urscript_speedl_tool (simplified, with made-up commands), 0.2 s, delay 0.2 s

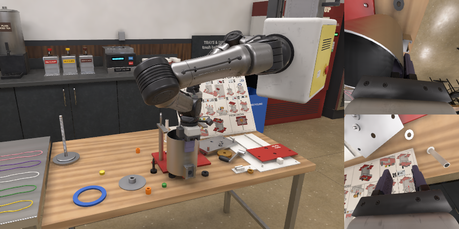R 112 442 1359, 0 100 0, -97 0 -24, 48. L 69 469 948, 0 100 -1, 35 -1 -94, 6. Base. Camera 631, 0 33 95, 100 -1 0

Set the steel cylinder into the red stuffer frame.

right: speedl(in_tool([0.000, 0.000, 0.000, 0.00, 0.00, 0.00]), a=5)
right: rq_move(124)
left: speedl(in_tool([0.076, -0.080, 0.003, 0.00, 0.00, 0.00]), a=5)
left: rq_move(255)
set_base([0.000, 0.000, 0.00])
